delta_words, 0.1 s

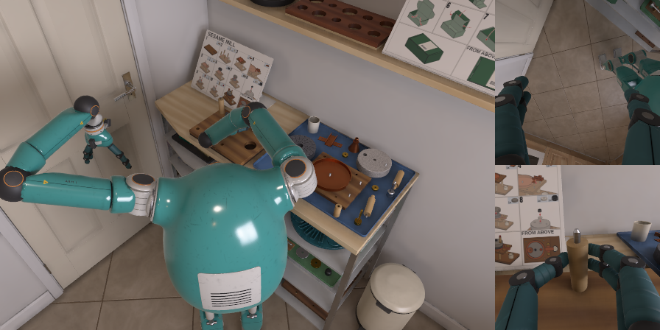R -12 1113 1345, 67 11 73, 74 -1 -68, 18, tips 0 -17 144, 12 18 146, -12 18 146. L -482 959 925, 1 100 0, 97 -1 -23, 126, tips 0 75 145, 12 -74 147, -12 -74 147. Base. Camera 1198, 0 73 69, 100 0 0

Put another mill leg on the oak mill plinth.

R right 1 down 2 close 15t500527486i500479491m500477491 L right 0 B500500500
